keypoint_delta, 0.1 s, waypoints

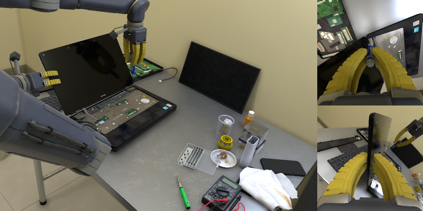R -321 529 945, 35 28 89, 86 -47 -19, 10. L -48 523 1144, 3 100 3, 62 1 -79, 11. Camera 1428, 6 54 84, 99 -11 0

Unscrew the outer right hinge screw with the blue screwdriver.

R502499499501499501494504503 L500501500496500503503500497
